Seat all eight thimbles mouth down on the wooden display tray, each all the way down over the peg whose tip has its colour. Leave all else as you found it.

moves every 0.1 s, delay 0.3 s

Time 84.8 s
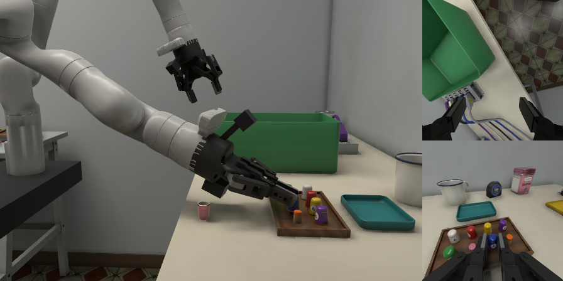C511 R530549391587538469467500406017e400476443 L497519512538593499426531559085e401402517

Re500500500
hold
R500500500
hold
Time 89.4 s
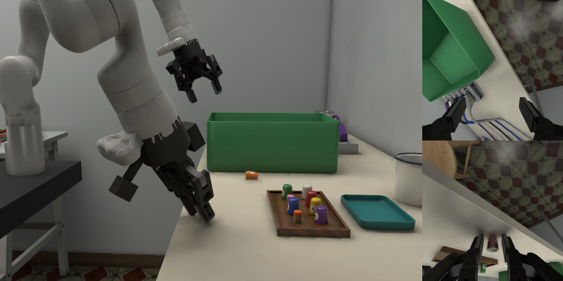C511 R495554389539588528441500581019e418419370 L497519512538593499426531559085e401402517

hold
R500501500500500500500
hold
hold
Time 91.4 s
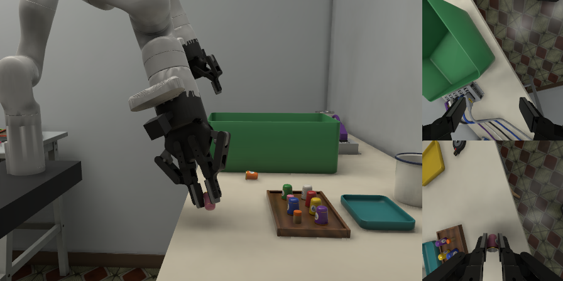C511 R498547386527587458411539524018e406448426 L497519512538593499426531559085e401402517

R504504496476492518500
R504508495478494517500
R503512497482496515500
R502514497488498511500
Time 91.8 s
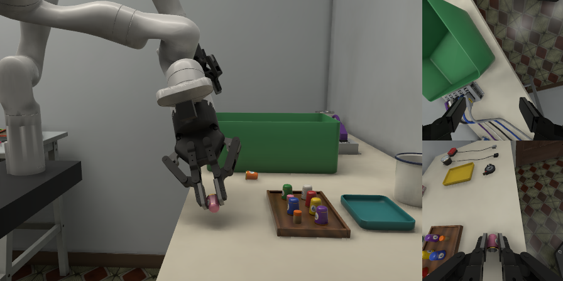C511 R500548385517570430402520497018e414469432 L497519512538593499426531559085e401402517

R501513498495499505513
R501509498
R500504499500500500500
hold
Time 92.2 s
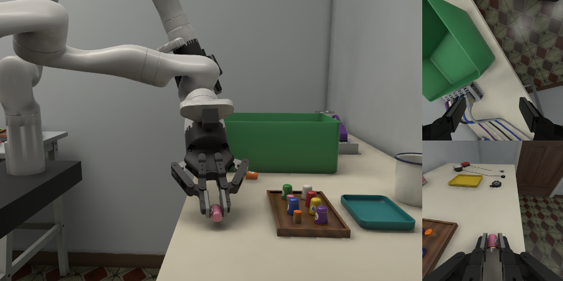C511 R501552384509555417401500489018e422485431 L497519512538593499426531559085e401402517

hold
hold
hold
hold
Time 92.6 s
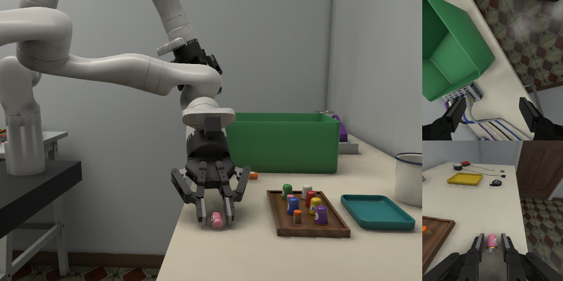C511 R501554384509554417401500489031e422486431 L497519512538593499426531559085e401402517

R500496500
R500491500502500500500
R500486499513500501500
R500485498526500503500
R501487496534500504500
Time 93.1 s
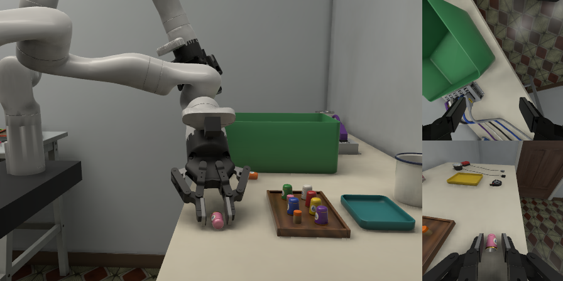C511 R501553384509555417401500489031e422484431 L497519512538593499426531559085e401402517

R500496497538500504500
R500498497539500504500
R500497497538500504500
R500499497537500504500e517463429
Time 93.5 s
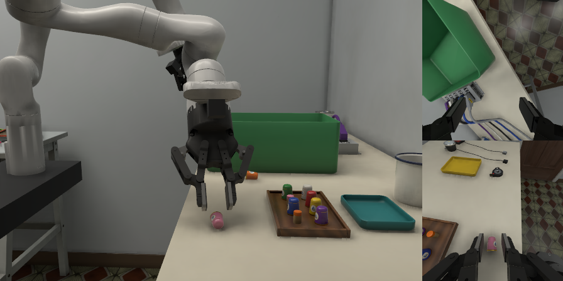C511 R501548383505583445401499489031e423453415 L497519512538593499426531559085e401402517

R500499497536501503500
R501499496534501503500
R501500497531500503500
R501501498524500503500
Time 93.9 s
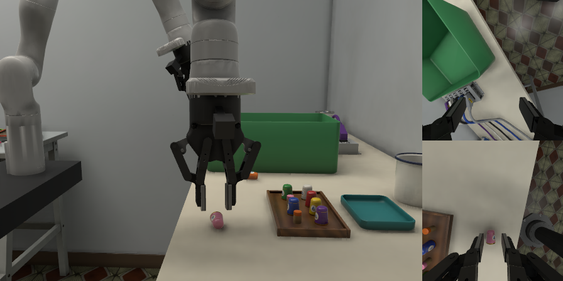C511 R501547381499600505401500489031e430436385 L497519512538593499426531559085e401402517

R500501498517500502500
R500501500510500501500
hold
R500501500502500500500
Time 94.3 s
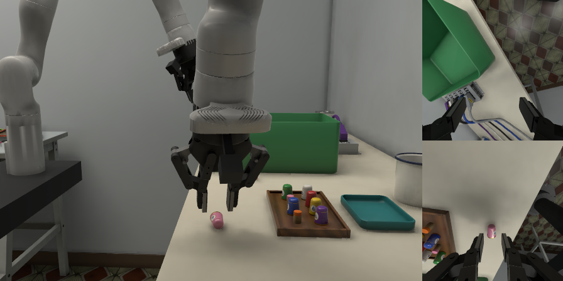C511 R502547380496593537401500489031e437436363 L497519512538593499426531559085e401402517

hold
hold
hold
R501505500
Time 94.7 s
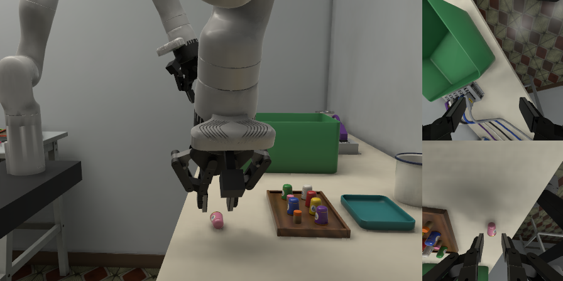C511 R502547380495590544401500489031e438437360 L497519512538593499426531559085e401402517

R501509500
R501512500500501501500
R501510500
R500509500
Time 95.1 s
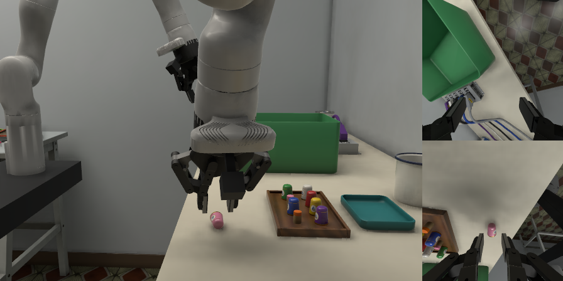C511 R502549380495590543401500489031e439438360 L497519512538593499426531559085e401402517

R500507500500500500482
R500504500
R500502500
hold
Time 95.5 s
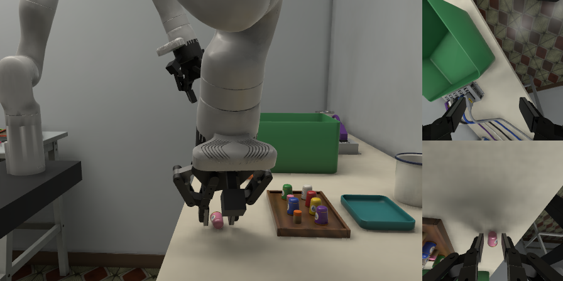C511 R502553380495590544401499490031e441440360 L497519512538593499426531559085e401402517

R500500500
hold
hold
hold
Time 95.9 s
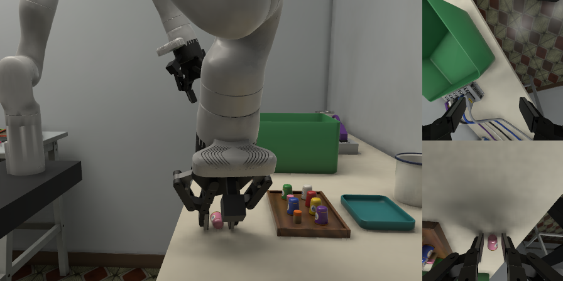C511 R502554380495590544401499490021e441440360 L497519512538593499426531559085e401402517

R500500500500500500494
hold
hold
R500496500
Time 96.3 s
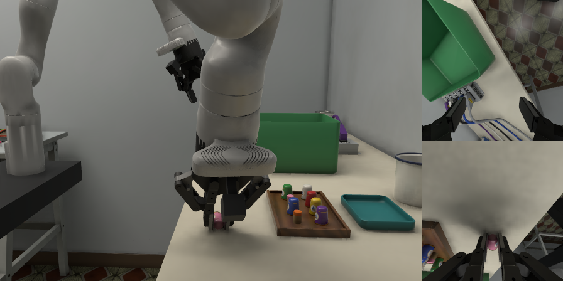C511 R502554380495590544401499490017e441440360 L497519512538593499426531559085e401402517

R500489500500499499500
R504478502499497493500
R507472505497494487500
R510478508494491483500
R511490509492489480500
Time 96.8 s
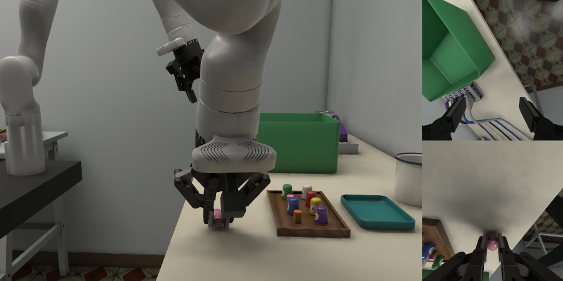C511 R503549380498590543401504488017e438437360 L497519512538593499426531559085e401402517

R511498508491489479500e478481518
R512498507491490479500e479484517
R511499507490490481500
R510500507489490482500
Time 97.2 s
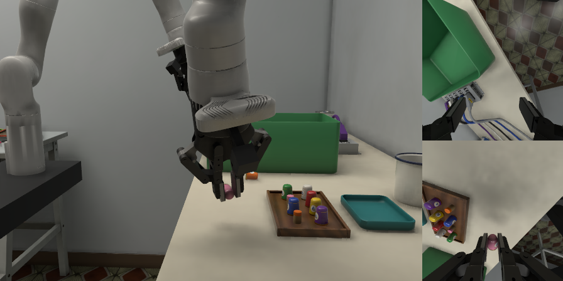C511 R507543384515592536407526473017e428426366 L497519512538593499426531559085e401402517

R511500508489490482500
R511500507488491483500
R510501507488492484500
R509500508487492485500
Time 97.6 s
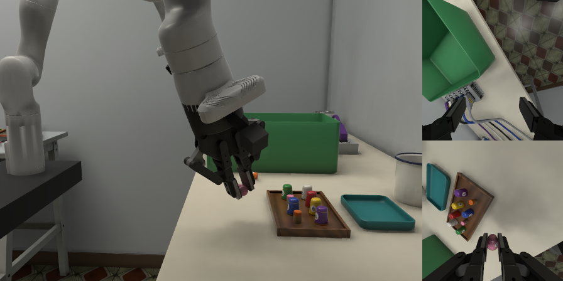C511 R513542387539588526426547451017e421421370 L497519512538593499426531559085e401402517

R510501507487492486500
R510501508486493486500
R510502506485493486500
R511502509482492485500
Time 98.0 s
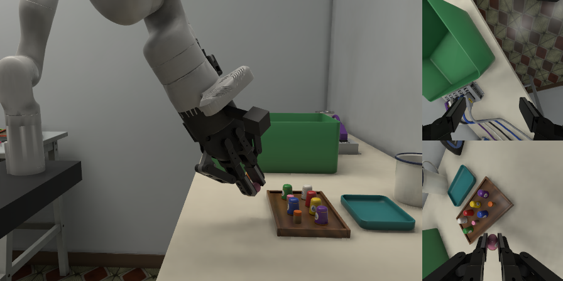C511 R516543390554583517443550435017e419420372 L497519512538593499426531559085e401402517

R514502509478492483500e500517545
R515502512475492482500e496525563
R517502513473493482500e492535574
R516502512473494483500e490543574
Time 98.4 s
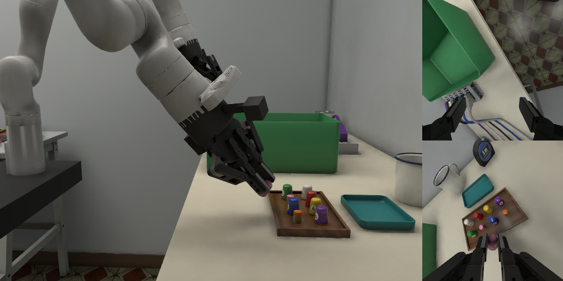C511 R522543393570571504462542417017e419424383 L497519512538593499426531559085e401402517

R513501510477496486500
R510500507482498490500
R507500504489500494500
R503501503494500497500
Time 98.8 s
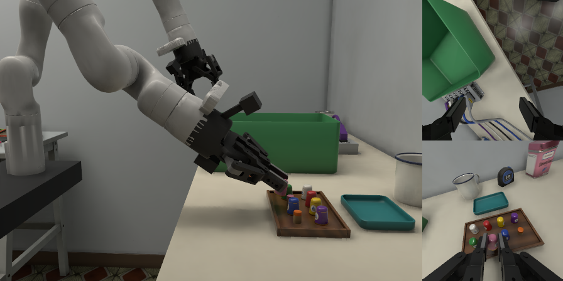C511 R528544398586550489480513403017e415440411 L497519512538593499426531559085e401402517

hold
hold
hold
hold
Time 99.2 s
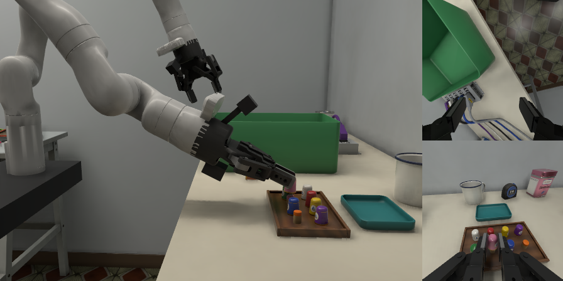C511 R531544400590541483482500402017e413447420 L497519512538593499426531559085e401402517

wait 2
R501500499500500498500
R501502499499500496500
R499506499499500496500
R499505501
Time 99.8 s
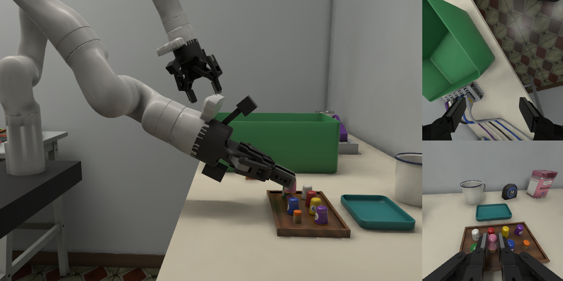C511 R531543400590540483482500402017e413448420 L497519512538593499426531559085e401402517

R500505500
R500506500
R500506500
R500505500
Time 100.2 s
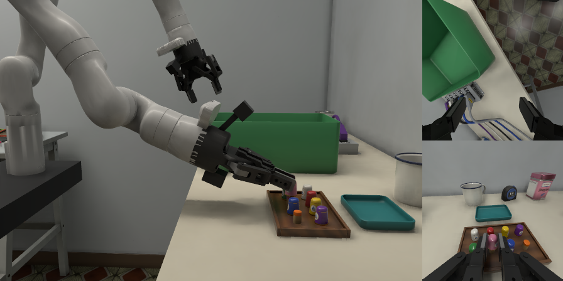C511 R531545400592537483482500402017e414451422 L497519512538593499426531559085e401402517

R500506500
R500506500
R500505500500500500510
R500504500500500500508
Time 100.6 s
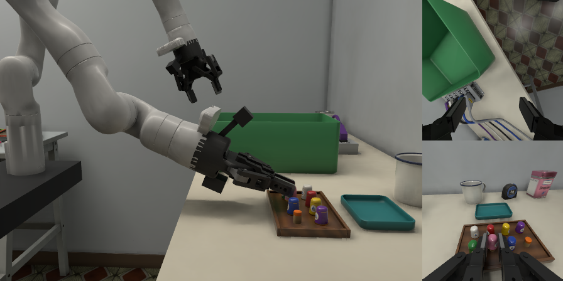C511 R531548400591537483482500402017e415453423 L497519512538593499426531559085e401402517

R501503500
hold
hold
hold
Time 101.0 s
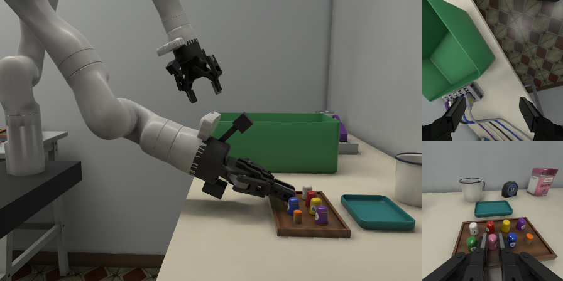C511 R531550400592536483482500402017e416455423 L497519512538593499426531559085e401402517

R500499500
hold
hold
R500495500
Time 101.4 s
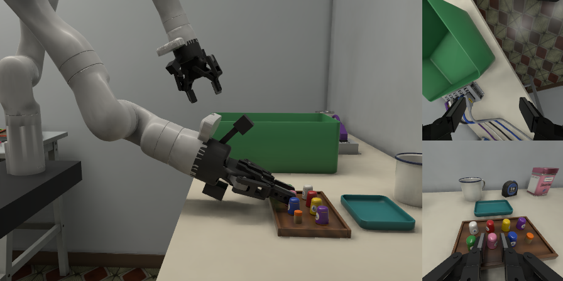C511 R531550400591537483482500402025e416455423 L497519512538593499426531559085e401402517

R500490501500500501500
R499483507497496505500
R497481514494491510500
R496486518492487514500
R495495520490484517513
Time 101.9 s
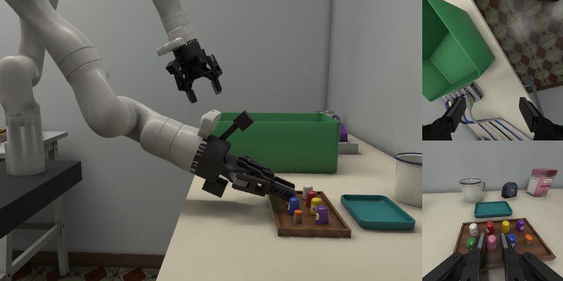C511 R531548400591538484483499402025e414450421 L497519512538593499426531559085e401402517

R496498521490482517500
R496497522491481516500
R495500521491480516500
R495499522492479515500
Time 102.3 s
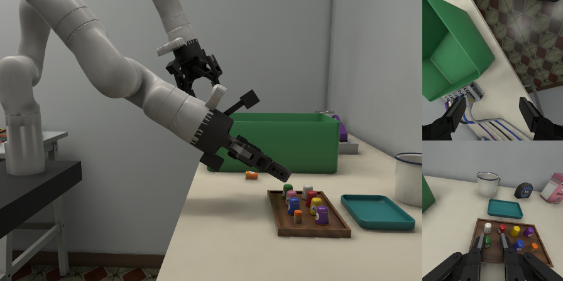C511 R529543409583556496506484402025e411437412 L497519512538593499426531559085e401402517

R496498521494478514500
R496498521495478513500
R496499521496477513500
R496499523497476512500
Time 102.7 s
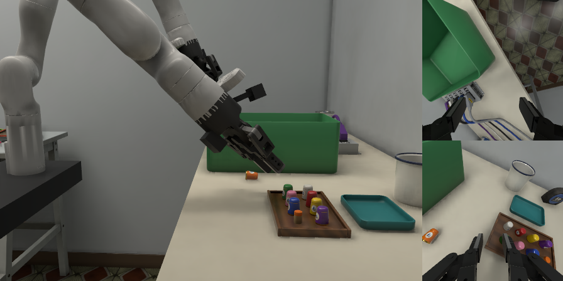C511 R527542420565575512545475414038e417430398 L497519512538593499426531559085e401402517

R497500521498477511500
R496501522499477510500e530517469
R497501521500477509500e532523471
R498503518501478509500
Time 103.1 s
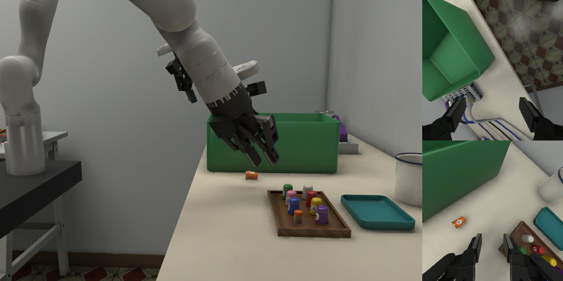C511 R525542428547585524572479434038e427432384 L497519512538593499426531559085e401402517

R498506519502479509500
R497507519503480508500
R497507517503482507500
R498507514503485505500
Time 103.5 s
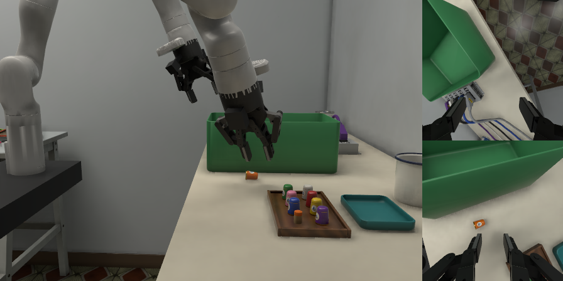C511 R523542437525590535592489463038e440443375 L497519512538593499426531559085e401402517

R499507510503490503500
R500505505502494502500
R500502503
R499501502501499501500
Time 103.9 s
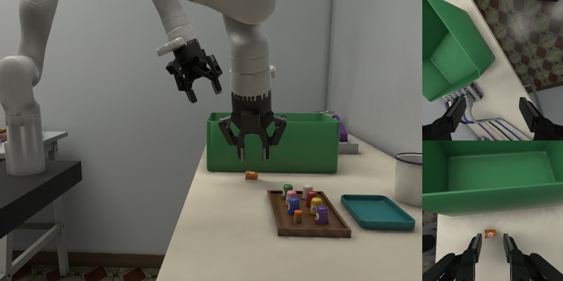C511 R522545444506590542599499488038e448457375 L497519512538593499426531559085e401402517

hold
hold
hold
hold
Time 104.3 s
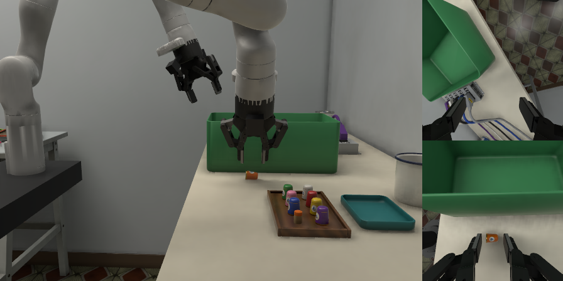C511 R522545445504590544600500491038e449460375 L497519512538593499426531559085e401402517

R500505500
R499511500
R499516500499499500500
R500515500
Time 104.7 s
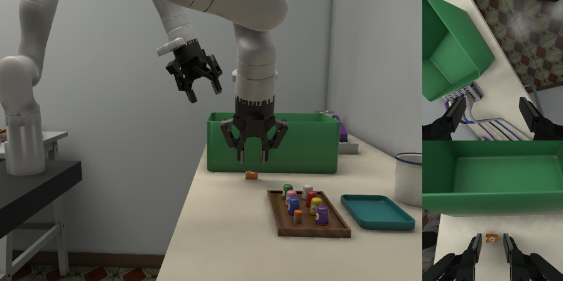C511 R522546444504590544600500491038e449460375 L497519512538593499426531559085e401402517

R500511501
R500508500500500500485
R500505500
hold
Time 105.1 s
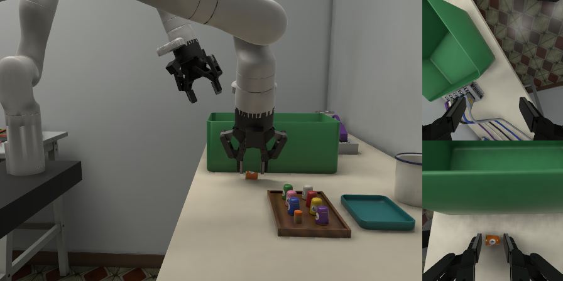C511 R522552445503590543600500492038e450463376 L497519512538593499426531559085e401402517

R500501500
hold
R500500500500500500495
hold
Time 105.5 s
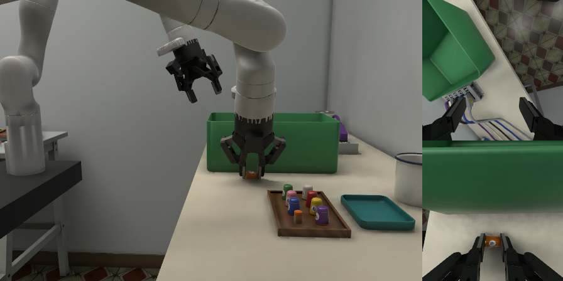C511 R522554445503590543600500492026e451463376 L497519512538593499426531559085e401402517

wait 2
R500496500
R500491499500502500500
R501486497498509501500
R500486495496516502500
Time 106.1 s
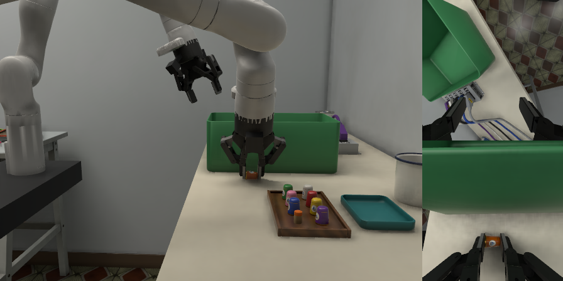C511 R522553444503590543600500492026e450463376 L497519512538593499426531559085e401402517

R499491495495520503500
R499496494495522503500
R500499493495523502500e484483518
R500499493495523501500e482484523
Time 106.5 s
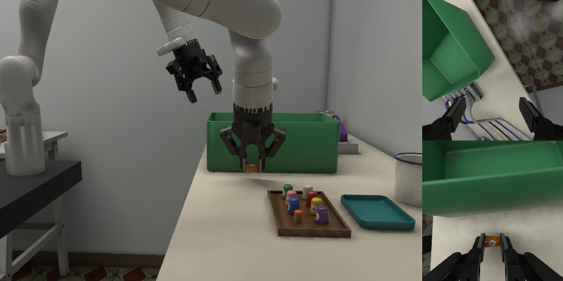C511 R522548443509592538595502470026e446455378 L497519512538593499426531559085e401402517

R499499494496523501500e482486523
R499499493496523500500e482488523
R500500493497523500500e483491522
R500499494498522499500
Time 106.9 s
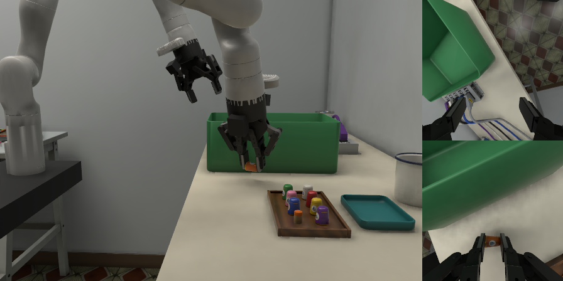C511 R521548440517595528581503442026e439448386 L497519512538593499426531559085e401402517

R499500494498522499500
R500500494498522498500
R500500494498522497500
R499500494499522497500
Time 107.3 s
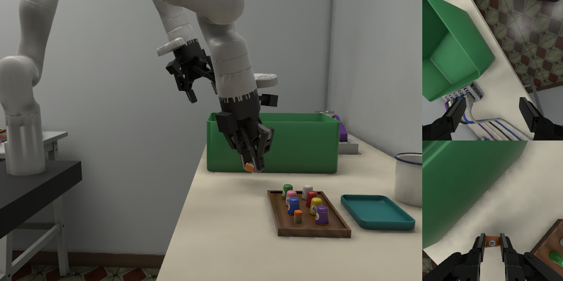C511 R521548437525595517556500417026e432445395 L497519512538593499426531559085e401402517

R499500494499522497500
R500500494499521496500
R499502494500521495500
R499504494501522495500
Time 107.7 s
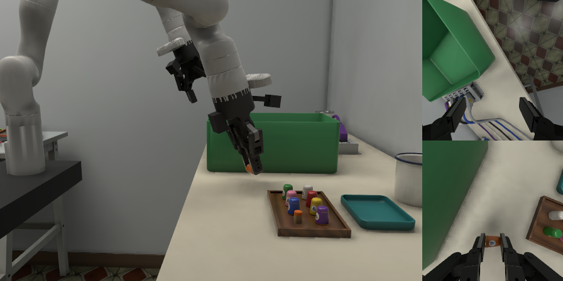C511 R521547434534594505520498402026e426444404 L497519512538593499426531559085e401402517

R500506494501521494500
R499511494500518495500
R499514497500512496500
R500512499500505498500
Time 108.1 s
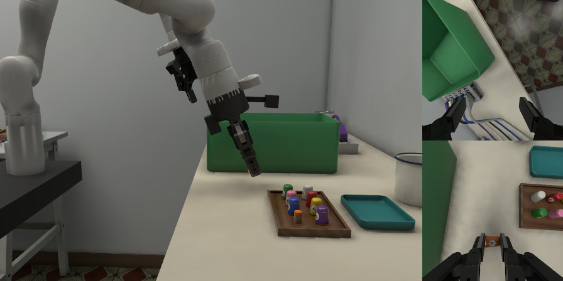C511 R521548431540592495491499400026e419446413 L497519512538593499426531559085e401402517

R500508500500501500512
R500503500
R500501500
hold
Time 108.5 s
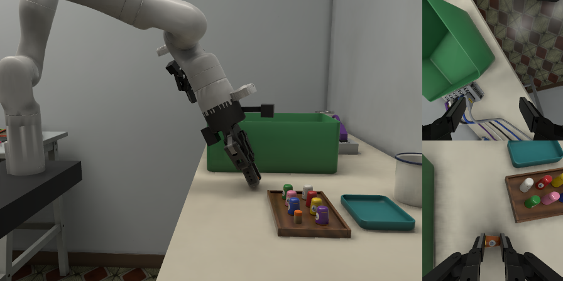C511 R521553430543590489476500403026e418450418 L497519512538593499426531559085e401402517

hold
hold
hold
hold
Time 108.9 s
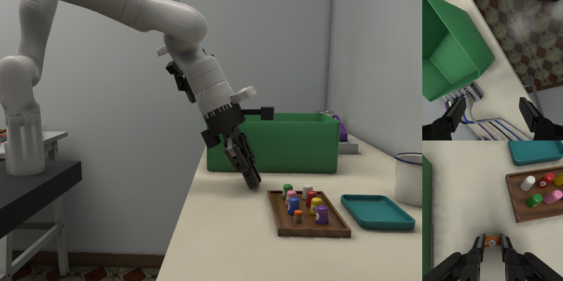C511 R521554430542590489476500403036e418450418 L497519512538593499426531559085e401402517

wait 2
R500496500
R500491500501502500500
R500484500509510501500
R500483499517518503500
R500489496521524505500
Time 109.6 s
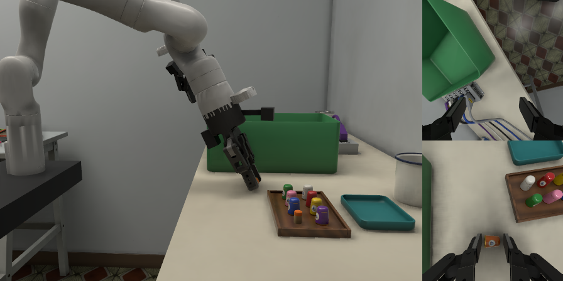C511 R521553430542590489476500403038e418449417 L497519512538593499426531559085e401402517

R499497498523528507494
R499500498523529508500
R501499497523530510500
R500500497522530512500
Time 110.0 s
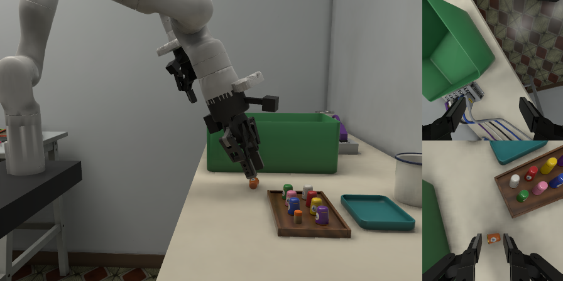C511 R520548429535594503443524422038e422444409 L497519512538593499426531559085e401402517

R500500497521529513500e516502479
R500500498520529515500e517505480
R500500497519529516500e518507479
R500500497517527517500
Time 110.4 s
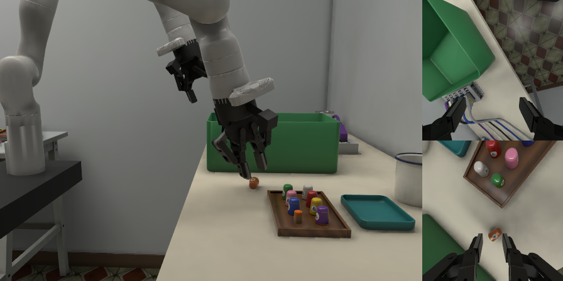C511 R520547428526595519414531460032e428443400 L497519512538593499426531559085e401402517

R500501498515524516500
R500501499511517512500
R500500499507511509500
R500500499504506505500
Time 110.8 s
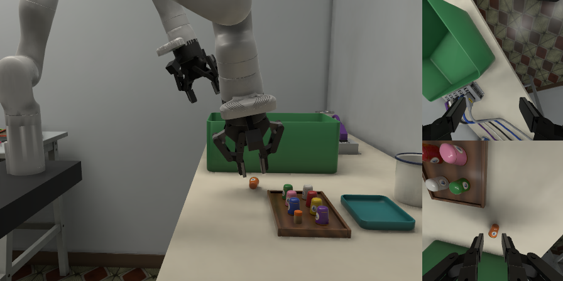C511 R520547428514592538401510513032e436447391 L497519512538593499426531559085e401402517

R500501499501502502500
hold
hold
hold
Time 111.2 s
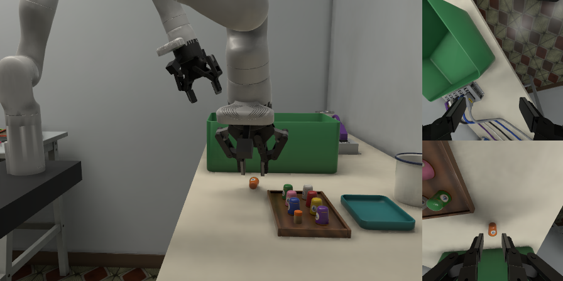C511 R520547427511590542403500524032e438448389 L497519512538593499426531559085e401402517

hold
R500504499
R500509499501499500500
R500512500
R501511500
